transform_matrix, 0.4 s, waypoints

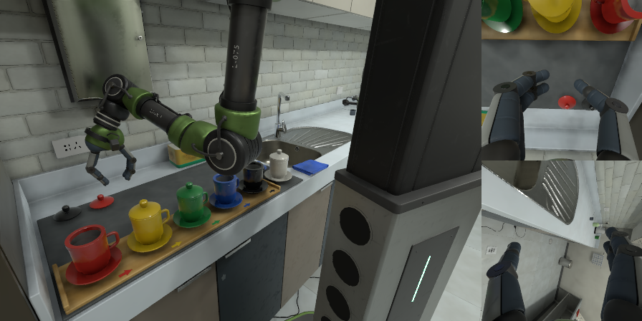R 426 -456 253, 70 -48 -52, 43 -30 85, 126, tips 0 -75 146, 12 74 147, -12 74 147. L 351 515 179, 0 -3 -100, -28 96 -3, 38, tips 0 28 145, 12 -27 146, -12 -27 146. Base. Camera -343 418 482, 85 -35 -39, -39 -92 -1
right matrix: 0.565 0.431 0.703 0.426 0.825 -0.296 -0.482 -0.456 0.000 0.852 -0.523 0.253; gripper: 0.126; thumb: 0.000 -0.075 0.146; index: 0.012 0.074 0.147; middle: -0.012 0.074 0.147
left matrix: -0.961 -0.278 0.003 0.351 -0.278 0.960 -0.028 0.515 0.005 -0.028 -1.000 0.179; gripper: 0.038; thumb: 0.000 0.028 0.145; index: 0.012 -0.027 0.146; middle: -0.012 -0.027 0.146
base: 0.000 0.000 0.000

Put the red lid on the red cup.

right matrix: 0.566 0.431 0.703 0.425 0.825 -0.297 -0.482 -0.456 0.001 0.852 -0.523 0.253
left matrix: -0.988 -0.151 -0.002 0.486 -0.151 0.988 -0.007 0.585 0.003 -0.006 -1.000 0.105; gripper: 0.037
